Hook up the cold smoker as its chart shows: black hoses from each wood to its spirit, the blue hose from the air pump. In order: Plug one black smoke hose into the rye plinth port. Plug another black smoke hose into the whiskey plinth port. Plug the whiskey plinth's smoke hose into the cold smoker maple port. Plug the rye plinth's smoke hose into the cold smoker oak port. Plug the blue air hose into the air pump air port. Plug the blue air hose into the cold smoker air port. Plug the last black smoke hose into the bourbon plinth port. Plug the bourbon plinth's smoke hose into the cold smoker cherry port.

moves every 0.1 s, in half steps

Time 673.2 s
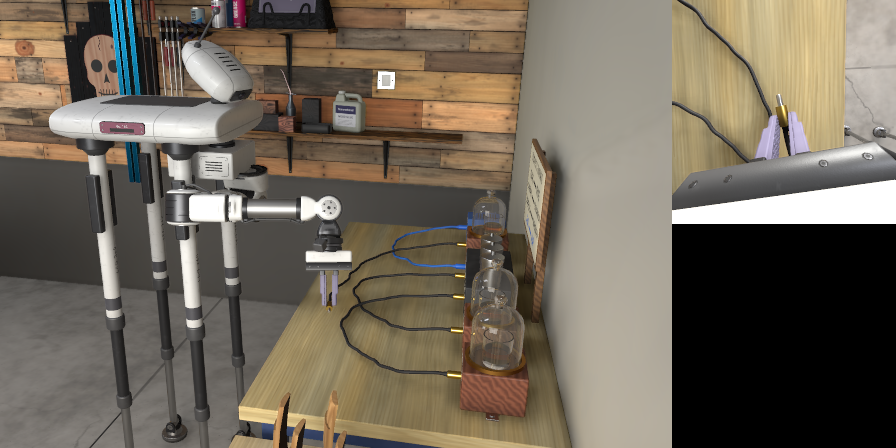C519 R499666596501593463400500498013e408614623

R571482540500460500500
R572492542500458500500
R573498544500458500500
R573502544499458498500
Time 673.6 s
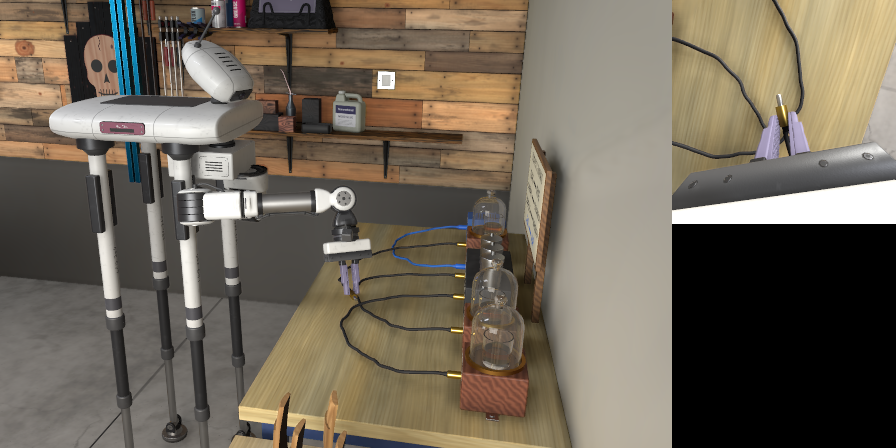C519 R513664604511593464405499470013e416614621

R573504544499458498500
R573504544500460500500
R573502544500460500500
R572502542500460500500
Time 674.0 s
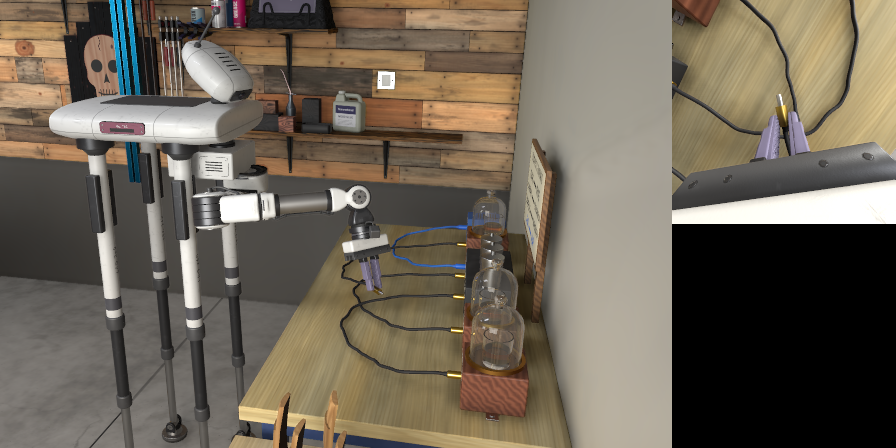C519 R528665613520593469417499444013e426615619

R570502543499458498500
R571502545500458500500
R571504545500460500500
R573504544502460499500
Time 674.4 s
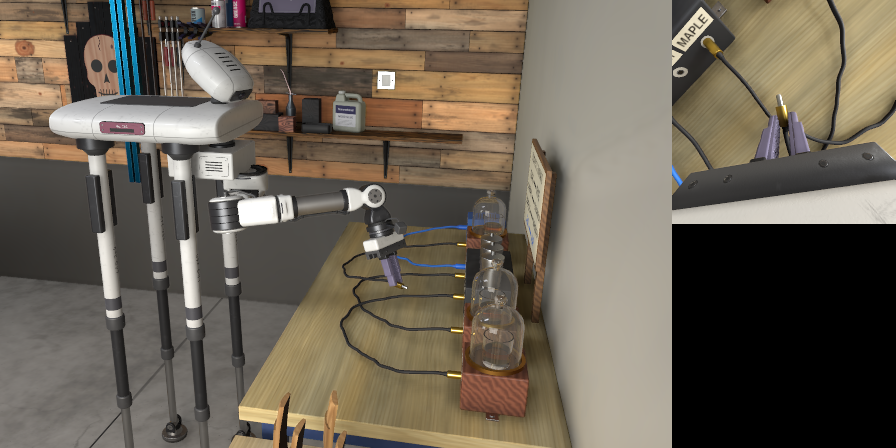C519 R542665621528593476436499423013e436618618

R572504542500460497500
R572504542499458498500
R572508539499458498500
R574510535500460500500
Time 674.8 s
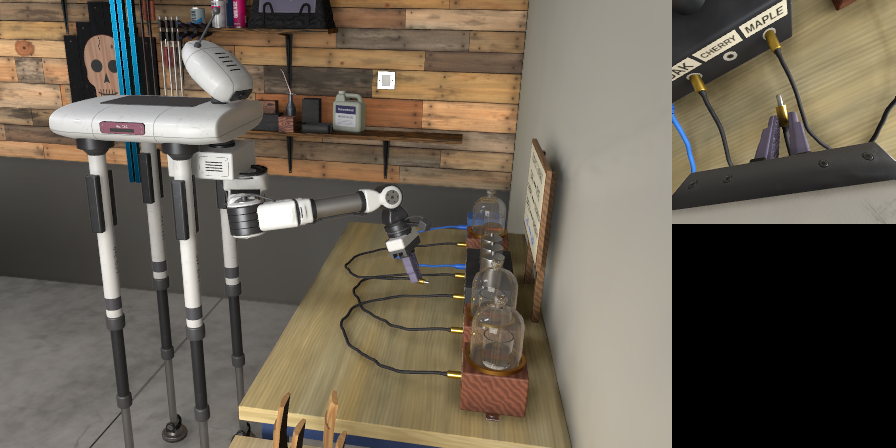C519 R557666630534593485461500408013e448621619

R577516526500466500500
R580520519500472500500
R566522509499484498500
R546516502499494498500
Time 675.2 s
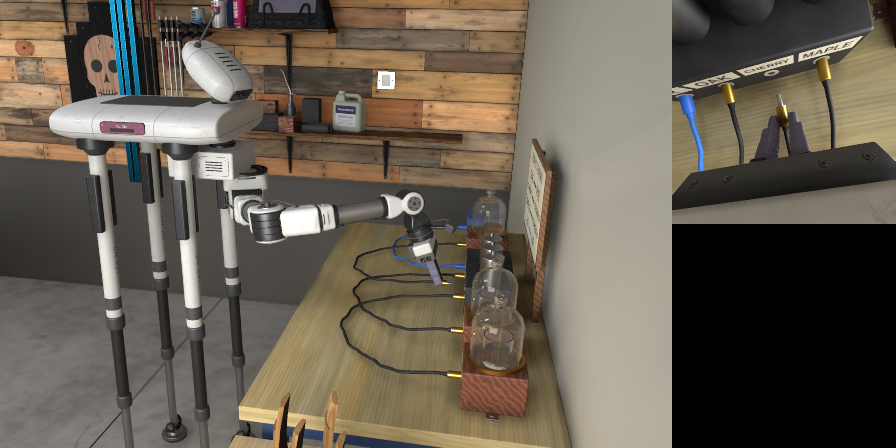C519 R572670634536593493479500402014e461625621

R522510496
hold
R500500497500500500500
hold
